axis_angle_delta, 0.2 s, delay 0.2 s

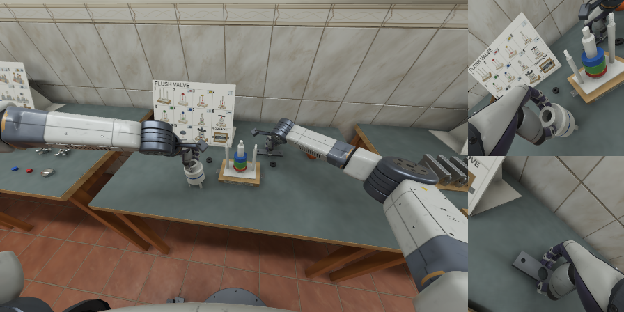R 709 -138 15, 0 0 -100, 100 -6 0, 31, tips 14 21 124, 24 67 126, 6 68 125, -10 40 59, -21 39 54. L 509 178 119, 0 0 -100, -100 8 0, 36, tips 15 -20 124, 24 -70 126, 6 -71 125, -10 -42 56, -22 -41 51. Base. Head 3 45. Camera 131 5 542, 71 4 -70, 6 -100 0

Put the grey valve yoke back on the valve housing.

right position: 0.0 -0.1 0.1; rotation: -0.52 0.75 -0.40 0.2; gripper: 1.7; thumb: 0.1 1.3 -0.2; index: -0.1 -0.5 -0.1; middle: 0.0 -0.4 -0.2; ring: -0.1 0.2 -0.3; little: 0.0 0.1 -0.2
left position: 0.1 0.0 0.3; gripper: 2.1; thumb: 0.1 -1.2 -0.2; index: -0.1 0.7 -0.1; middle: 0.0 0.5 -0.1; ring: 0.0 0.0 0.0; little: 0.0 0.0 -0.1
base: 0.0 0.0 0.0
head: -0.1 0.0
